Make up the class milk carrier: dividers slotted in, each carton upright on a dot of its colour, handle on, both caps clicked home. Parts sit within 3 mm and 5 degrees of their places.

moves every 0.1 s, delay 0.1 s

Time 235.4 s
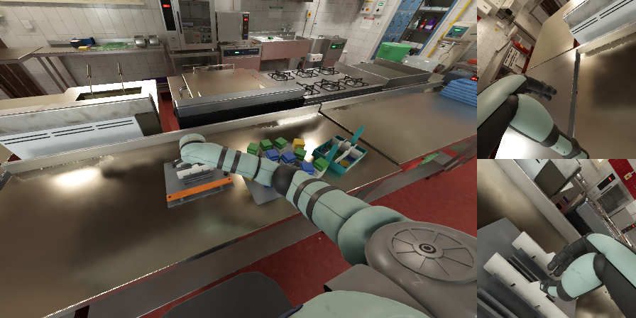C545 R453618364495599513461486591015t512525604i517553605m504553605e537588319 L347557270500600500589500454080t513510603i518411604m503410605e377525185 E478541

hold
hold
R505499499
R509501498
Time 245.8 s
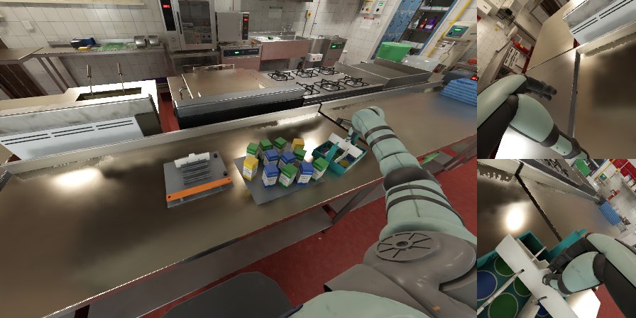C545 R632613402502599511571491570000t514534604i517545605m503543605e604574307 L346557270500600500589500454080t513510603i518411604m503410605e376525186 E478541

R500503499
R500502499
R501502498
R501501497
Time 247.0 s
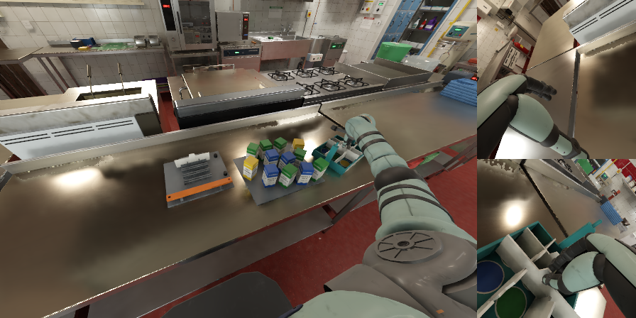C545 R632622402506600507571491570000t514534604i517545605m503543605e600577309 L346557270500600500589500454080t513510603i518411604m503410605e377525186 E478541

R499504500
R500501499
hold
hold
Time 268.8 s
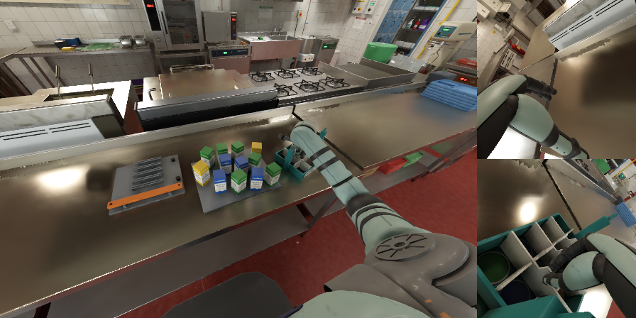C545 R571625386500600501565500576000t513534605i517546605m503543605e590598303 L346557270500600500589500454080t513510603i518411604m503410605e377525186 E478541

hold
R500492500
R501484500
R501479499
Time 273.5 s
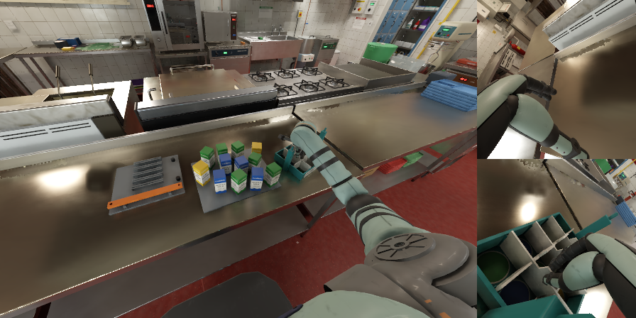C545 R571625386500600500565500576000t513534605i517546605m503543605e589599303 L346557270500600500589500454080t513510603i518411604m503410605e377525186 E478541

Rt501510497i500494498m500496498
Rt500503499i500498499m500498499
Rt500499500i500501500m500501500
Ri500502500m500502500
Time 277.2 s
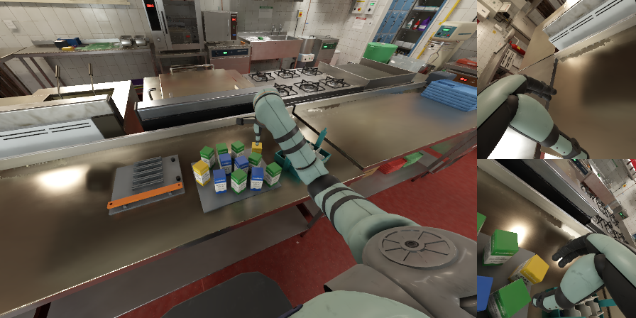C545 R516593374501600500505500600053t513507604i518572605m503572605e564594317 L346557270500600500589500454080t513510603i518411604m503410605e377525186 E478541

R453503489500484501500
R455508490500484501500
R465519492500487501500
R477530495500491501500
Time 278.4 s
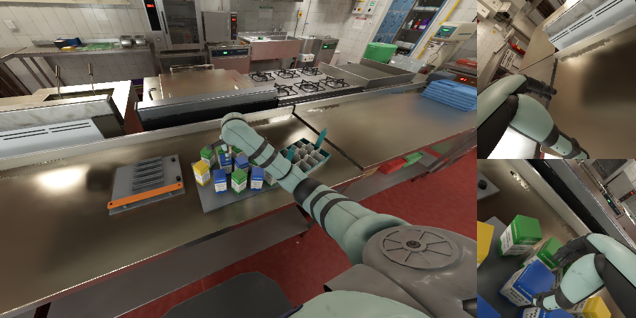C545 R488608367500600500472500596053t513507604i518572605m503572605e554598315 L346557270500600500589500454080t513510603i518411604m503410605e377525186 E478541

R502498500
R503498500
hold
hold
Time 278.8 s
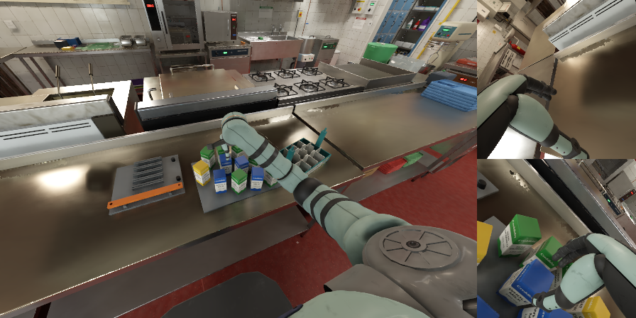C545 R488608367500600500472500596053t513507604i518572605m503572605e555598315 L347557270500600500589500454080t513510603i518411604m503410605e377525186 E478541

hold
R500504499
R500509499500499500500
R501512499
R501513499
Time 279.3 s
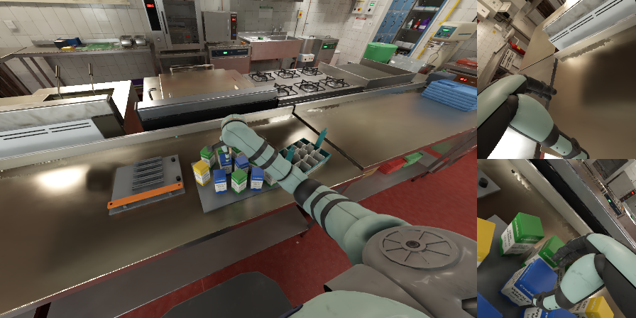C545 R488610367500600500471500596053t513507604i518572605m503572605e555598315 L347557270500600500589500454080t513510603i518411604m503410605e377525186 E478541

R501512499
R501509499
R501505499
hold
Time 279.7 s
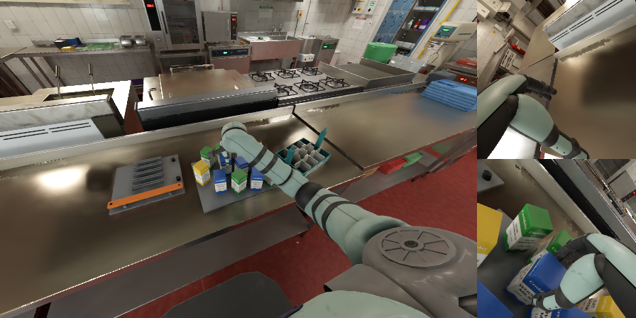C545 R488616367500600500471500596053t513507604i518572605m503572605e556600313 L347557270500600500589500454080t513510603i518411604m503410605e377525186 E478541

hold
hold
Rt502513500i500492500m500494500
Rt501512501i501496501m500496502
Rt501511500i501496501m500496501
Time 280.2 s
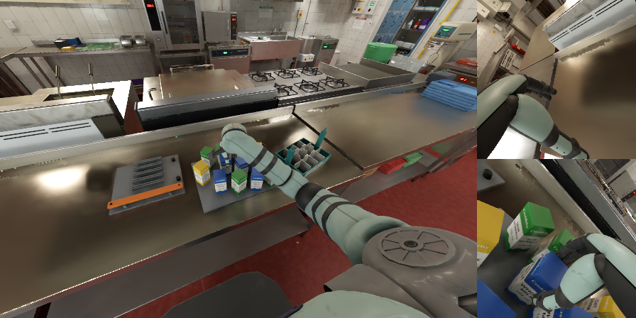C545 R488616367500600500471500596049t513509605i518571605m503571605e556601313 L346557270500600500589500454080t513510603i518411604m503410605e377525186 E478541

Rt501512499i501496501m500496501
Rt501514499i502496501m499495501
Rt500514499i502495501
R501499500t500514498m499494500
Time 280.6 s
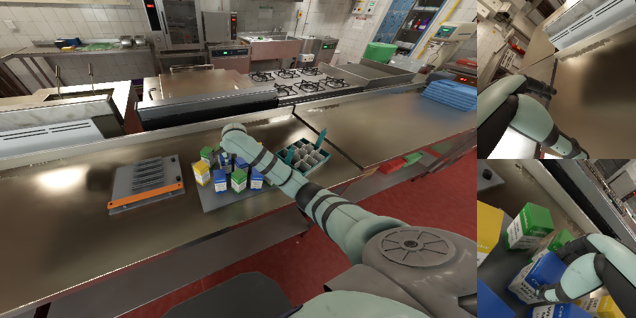C545 R488616367500600500471500596039t514517606i520569607m503569608e556600313 L346557270500600500589500454080t513510603i518411604m503410605e377525186 E478541

Rt499514498i500494500
hold
hold
R502490500
R502478500
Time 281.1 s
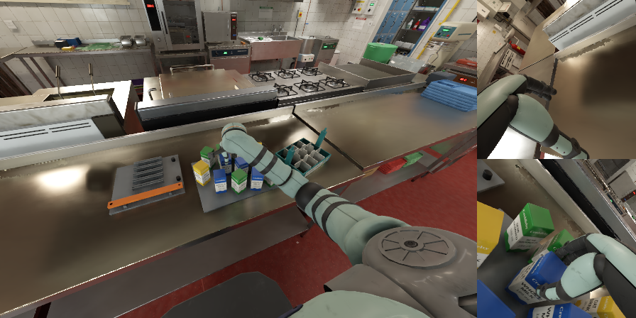C545 R488616367500600500471500596039t513518606i520569607m502569608e556600313 L346557270500600500589500454080t513510603i518411604m503410605e377525186 E478541

R501463499
R501450499
R501445499e487477517
R501444499
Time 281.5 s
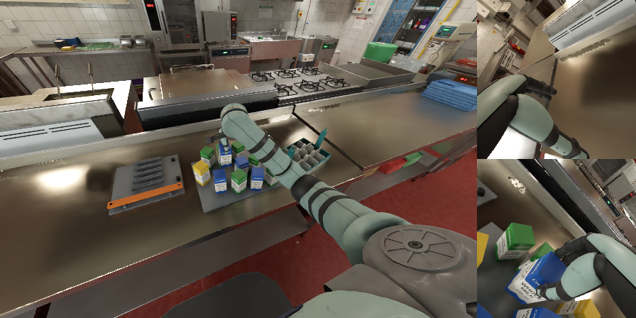C545 R488598367500600500471500596039t513518606i520569607m502569608e552596317 L347557270500600500589500454080t513510603i518411604m503410605e377525185 E478541

R503444499
R506446500e496466518
R519453503500498500500e521460519
R534462505500496500500e537465513
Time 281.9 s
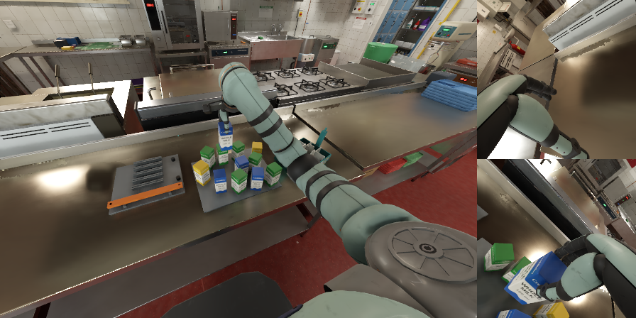C545 R490575367500600500470500595039t513518606i520569607m502569608e548582324 L347557270500600500589500454080t513510603i518411604m503410605e377525185 E478541

R546477506500494501500
R553491507500493500500
R554497508500493500500e533509491
R553498509500494500500e528511490
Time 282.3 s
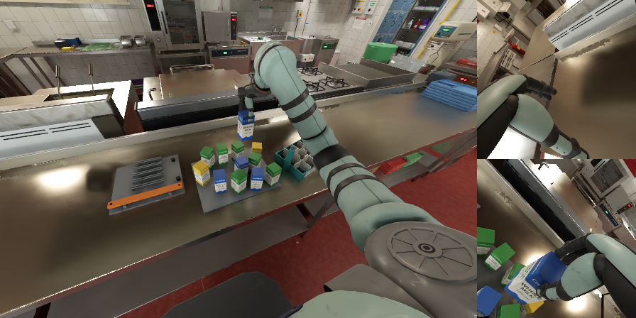C545 R510567371500600500461499592039t513518606i520569607m502569608e565574327 L347557270500600500589500454080t513510603i518411604m503410605e377525185 E478541

R553499509500494499500e526509489
R553499508500493499500e524507489
R554498508500493500500e522505490
R554499508500494500500e519503491
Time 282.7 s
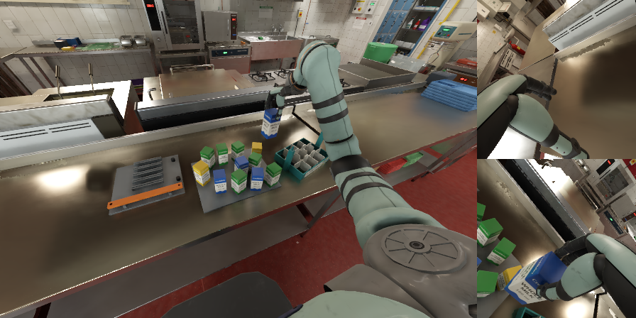C545 R533567375499600500452499587039t513518606i520569607m502569608e577579322 L346557270500600500589500454080t513510603i518411604m503410605e377525185 E478541

R553499508500494499500e516501492
R552501508500493499500e513500493
R547510507500494499500e508507493
R540521506500495499500e502514492
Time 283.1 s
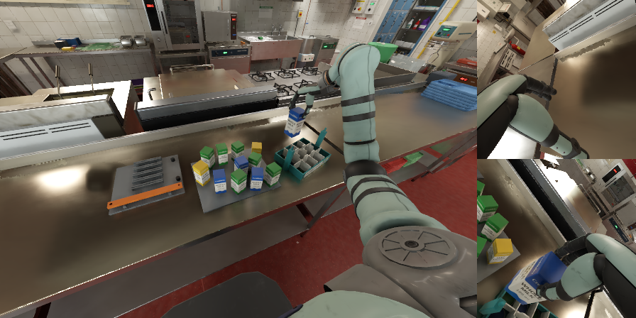C545 R556568380499600501443499582039t513518606i520569607m502569608e585580318 L346557270500600500589500454080t513510603i518411604m503410605e376525185 E478541

R525532504e495522491
R512538501500499499500e489527489
R503534499e488524491
R500523499e491517493
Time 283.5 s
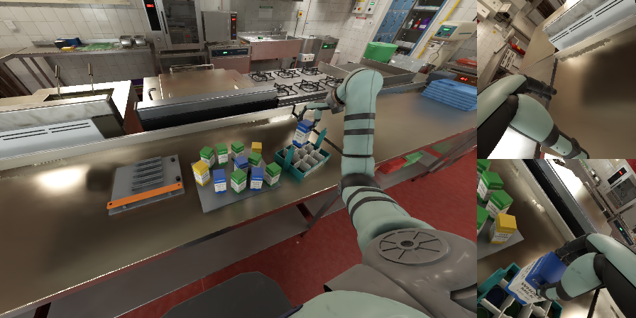C545 R566584381499600500439499579039t513518606i520569607m502569608e584589313 L346557270500600500589500454080t513510603i518411604m503410605e376525185 E478541

R499511498
hold
R500498499
hold
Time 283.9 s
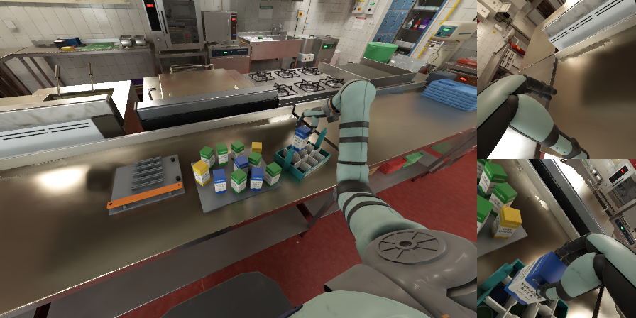C545 R566588381500600500439500580039t513518606i520569607m502569608e582594311 L346557270500600500589500454080t513510603i518411604m503410605e377525185 E478541

R500499499
R500506498
R499513497501501500500
R499520498
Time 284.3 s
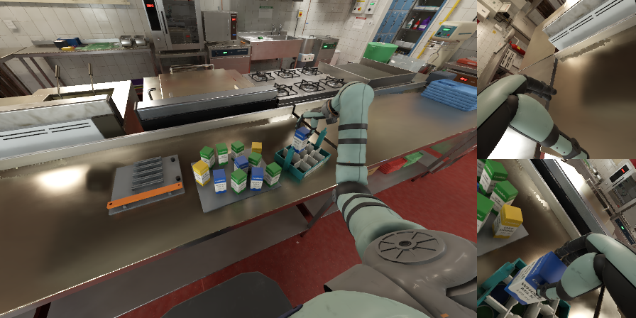C545 R566591381500600501440500580039t513518606i520569607m502569608e582595311 L346557270500600500589500454080t513510603i518411604m503410605e377525185 E478541

R500525498e489516491
R501522499e490513493
R501517499e494510494
R501515499e495508495
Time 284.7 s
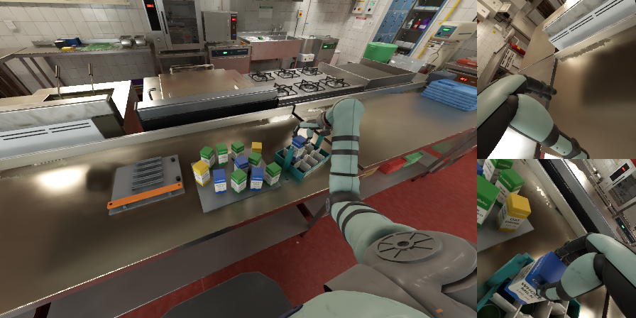C545 R566602381500600501440499580039t513518606i520569607m502569608e578601307 L346557270500600500589500454080t513510603i518411604m503410605e377525186 E478541

R500515499
R500515499
R500515498
R500515498
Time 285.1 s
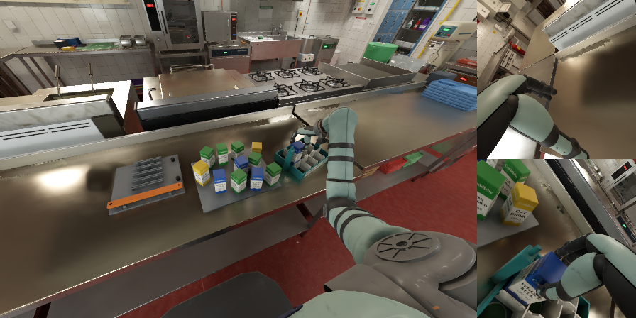C545 R566609381500600501440499580039t513518606i520569607m502569608e576605304 L346557270500600500589500454080t513510603i518411604m503410605e377525186 E478541

R500515498
R500511499
R500506499
R500502499
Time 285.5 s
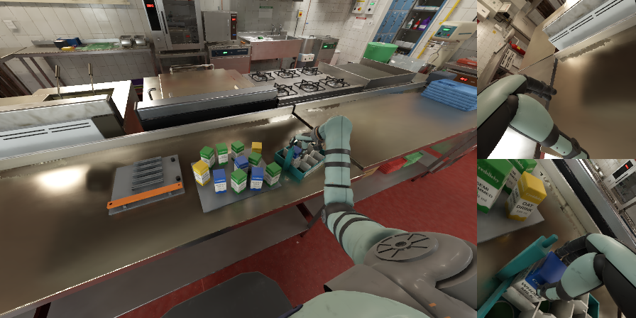C545 R566616381500600501440499580039t513518606i520569607m502569608e575608301 L346557270500600500589500454080t513510603i518411604m503410605e377525186 E478541

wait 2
R501499499
Rt498493499i500503500m500503500
Rt497486499i500505500m500505500
Ri500506500m500507500
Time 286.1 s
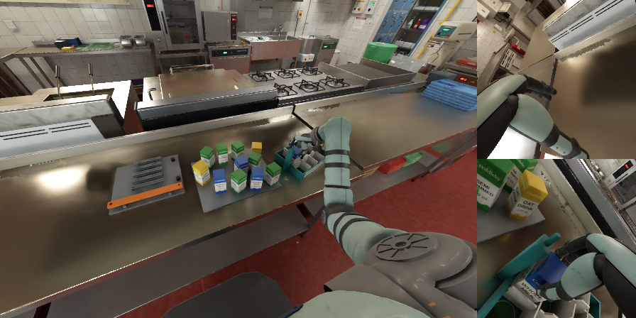C545 R566616381500600501440499580040t513517606i520570607m502570608e575608301 L346557270500600500589500454080t513510603i518411604m503410605e377525186 E478541

R500499499t498487498i500503499m500503499
Ri499503499m501501499
Rt499498499i498503499m501500499
Rt500502500i498501499m501500499
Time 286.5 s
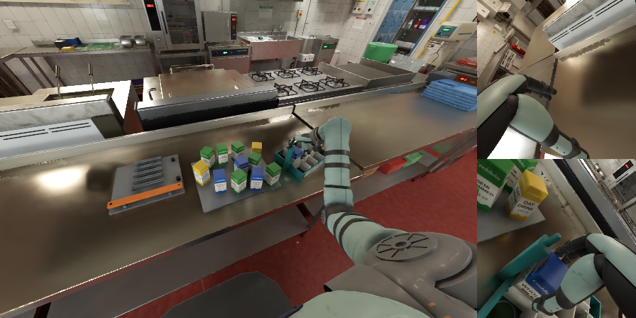C545 R566616381500600501440499580060t510502604i520575607m502575608e575608301 L346557270500600500589500454080t513510603i518411604m503410605e377525186 E478541

Ri499501499
Rt500502500i499500499m501500498
Ri499498499
Rt500501500
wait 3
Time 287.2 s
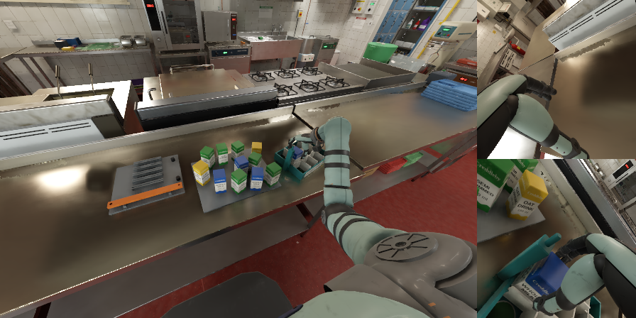C545 R565616381500600501440499580057t510504604i517574605m504575605e575608301 L346557270500600500589500454080t513510603i518411604m503410605e377525186 E478541

hold
hold
R500499499
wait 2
R500489499t503502500i500498500m500497500
R500478499t503505500i500496500m500499500e500493509
R498466499500501501500t502502500i500498500m500498500e501488513
R492457499500502501500e503483516
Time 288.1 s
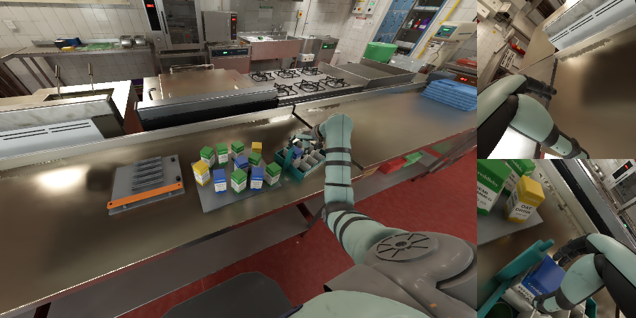C545 R565612381500600501440499580054t512506604i517572605m504573605e575607302 L346557270500600500589500454080t513510603i518411604m503410605e376525186 E478541

R479460499500507500500e497486515
R465470498500511500500e487493513
R455483497500514500500e478500509
R450493498500516500500e472504506
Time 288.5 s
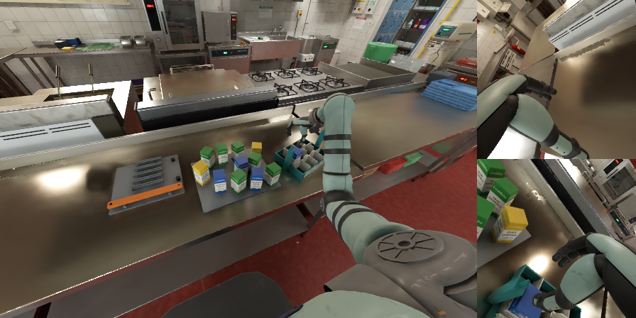C545 R556596381500600501449499586052t512507604i517571605m504572605e573601308 L346557270500600500589500454080t513510603i518411604m503410605e376525186 E478541

R448497498500516501500e469504504
R449499497500516501500e466502504
R450498497500516501500
R449499497500516501500
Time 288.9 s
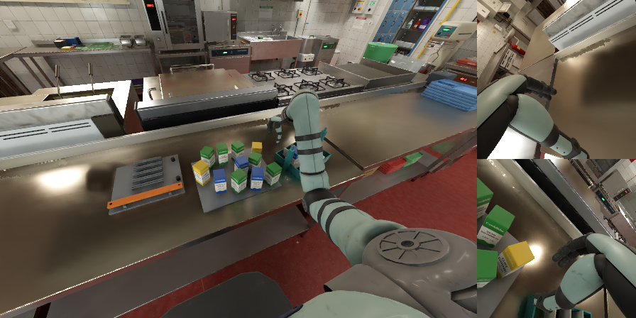C545 R533595380500600501472499596052t512507604i517571605m504572605e560603310 L346557270500600500589500454080t513510603i518411604m503410605e377525186 E478541

R449499498500516500500
R450499498500515500500
R449498497500515501500e465488504
R450498497500516501500e469484505
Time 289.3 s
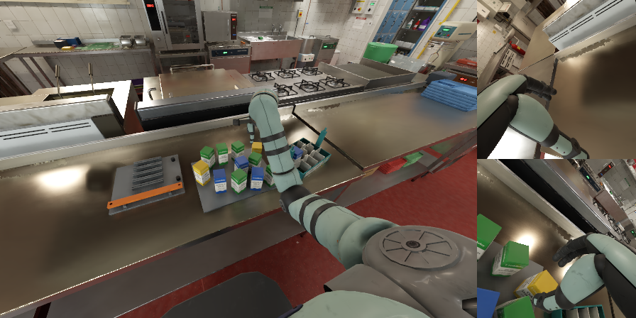C545 R510595379500600500496500600052t512507604i517571605m504572605e542601311 L346557270500600500589500454080t513510603i518411604m503410605e377525186 E478541

R450499498500516501500e465482503
R451499498500516501500e461480501
R451501497500516500500e460477499
R452504497500515500500e463474498
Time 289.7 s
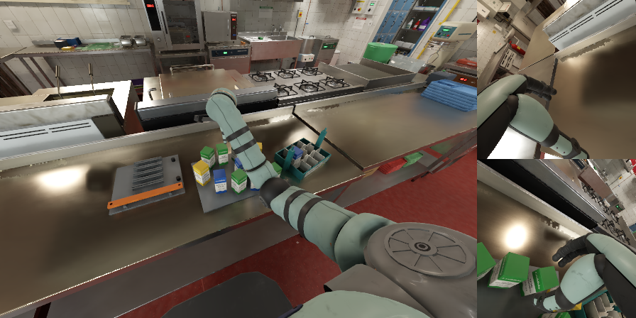C545 R487595378500600500521500598052t512507604i517572605m504572605e526593312 L347557270500600500589500454080t513510603i518411604m503410605e377525186 E478541

R460514498501513501500
R471525499501509501500
R485526499500505501500
R496521499
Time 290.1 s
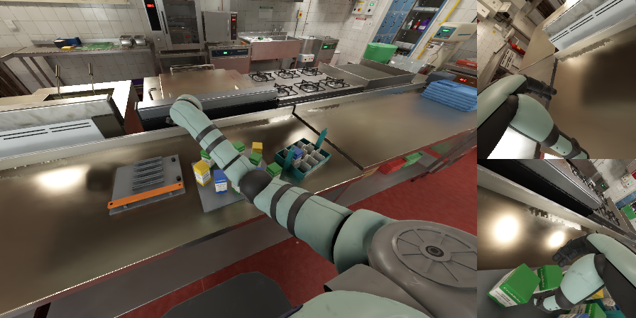C545 R469602377501600500540500592052t512507604i517572605m504572605e514584311 L347558270500600500589500454080t513510603i518411604m503410605e377525186 E478541

R502512500
hold
hold
R501498499
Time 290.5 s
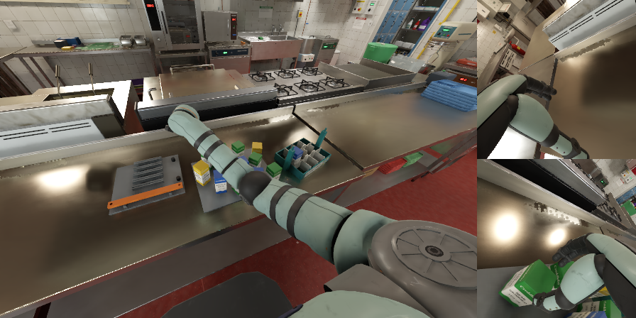C545 R467608377500600500541500591052t512507604i517572605m504572605e514586310 L347557270500600500589500454080t513510603i518411604m503410605e377525186 E478541

R501499499
R502506499
R503514499
R503516499
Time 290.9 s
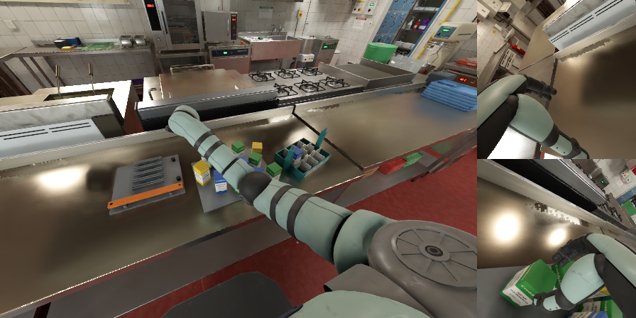C545 R467609377500600500541500591052t512507604i517572605m504572605e514586310 L347557270500600500589500454080t513510603i518411604m503410605e377525186 E478541

R502515499
R502509499
hold
hold
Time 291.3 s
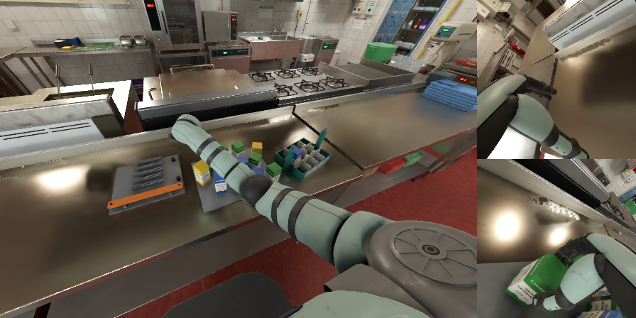C545 R467616377500600500541500591052t512507604i517572605m504572605e515588309 L347557270500600500589500454080t513510603i518411604m503410605e377525186 E478541

R501498499
Rt502507500i500494500m500494500
Rt502511500i501496501m499496501
Rt501511500i501496501m499496501
Rt501510500i502496501m500496501
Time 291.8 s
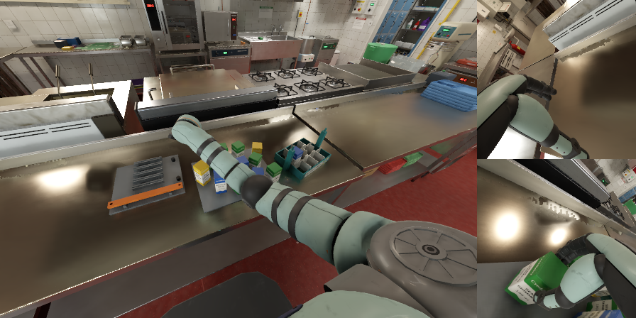C545 R467616377500600500541500591044t513512604i518568605m503569605e515588309 L347557270500600500589500454080t513510603i518411604m503410605e377525186 E478541

Rt501511500i503496501m500496501
Rt501512499m500496501
Rt500514499i501496501
Ri499494500m500495500
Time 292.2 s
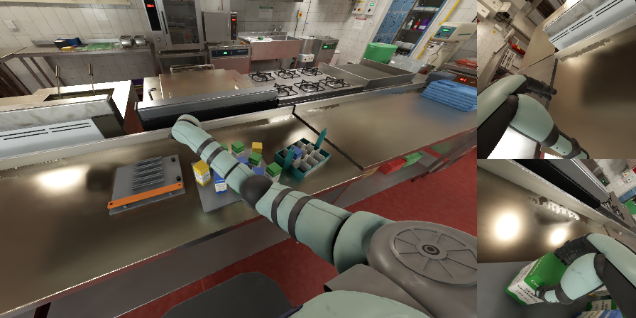C545 R467616377500600500541500591040t514516605i521568607m503569607e515588309 L347557270500600500589500454080t513510603i518411604m503410605e377525186 E478541

Rt499514498i499494500
Rt499514498
hold
hold
R502491500
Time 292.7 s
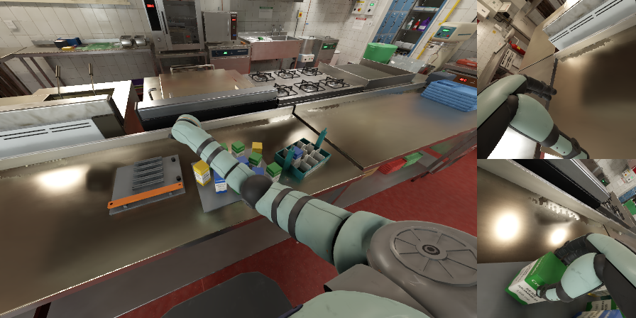C545 R467616377500600500541500591039t513518606i520569607m503569608e515588310 L347557270500600500589500454080t513510603i518411604m503410605e377525186 E478541

R502480500
R501466499e495488505
R501454498
R502448499
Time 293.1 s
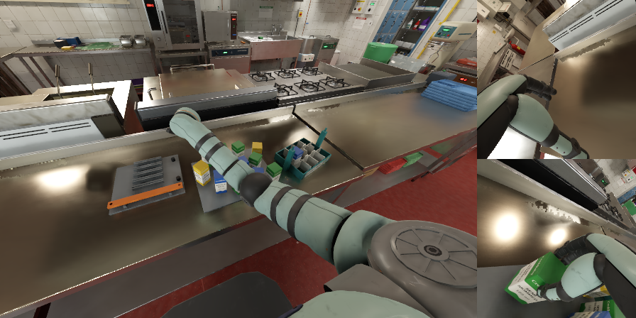C545 R467608377500600500541500591039t512518606i520569607m503570608e514586310 L347557270500600500589500454080t513510603i518411604m503410605e377525185 E478541

R503448499501501500500
R510451500500502500500
R520455502500503500500
R534468505500505500500
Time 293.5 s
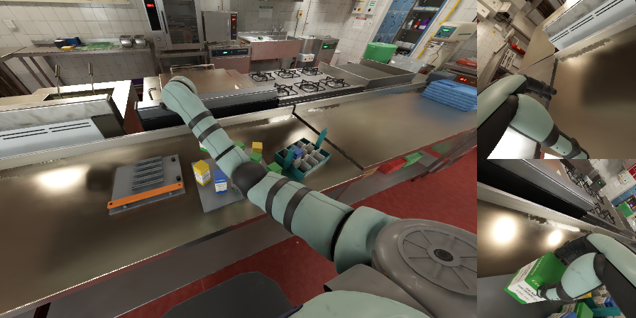C545 R469586377499600500542500591039t512518606i520569607m503570608e509577312 L347557270500600500589500454080t513510603i518411604m503410605e377525186 E478541

R546483506500507499500e512505506
R551493507500508499500e517511507
R552497508500508500500e517511506
R551499507500508500500e518511505
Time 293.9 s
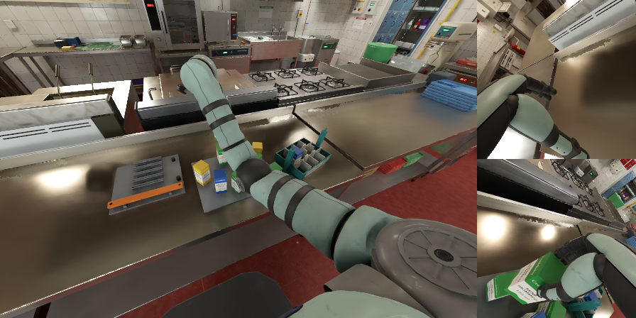C545 R487577380499600500551500586039t512518606i520569607m503570608e513578314 L347557270500600500589500454080t513510603i518411604m503410605e377525185 E478541

R551499507500508499500
R551499507500508499500
R552499507500509499500
R552498507500508499500
